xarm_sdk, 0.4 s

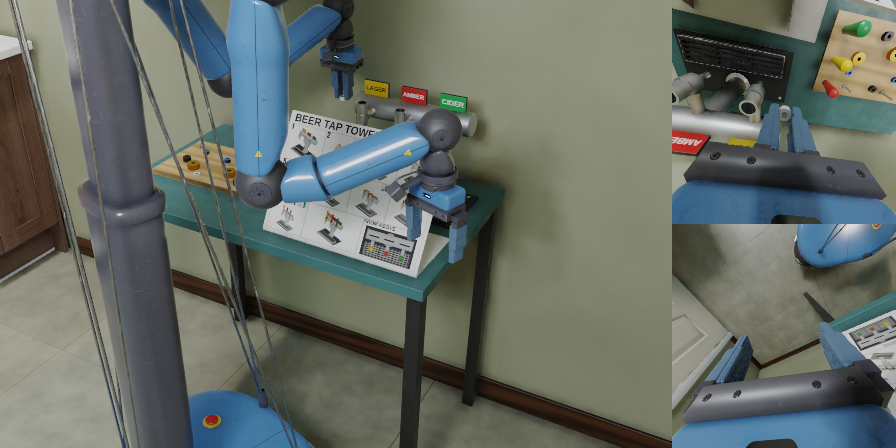R 290 -400 231, 1 -1 -100, 0 100 -1, 94. L 578 190 283, 10 4 -99, -34 94 0, 17. Base. Camera -616 -1202 969, 55 66 -50, 76 -64 -1
right.set_servo_cartesian([289.9, -400.4, 231.1, -179.3, 0.8, -180.0])
right.set_gripper_position(850)
left.set_servo_cartesian([577.8, 190.1, 282.7, 179.8, 6.4, -160.3])
left.set_gripper_position(151)
base.move(0.0, 0.0, 0.0)

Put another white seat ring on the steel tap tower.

right.set_servo_cartesian([289.7, -400.9, 230.8, -179.3, 0.8, -180.0])
left.set_servo_cartesian([611.3, 103.4, 329.3, 180.4, 5.0, -160.0])
left.set_gripper_position(0)
base.move(0.0, -0.2, 0.0)
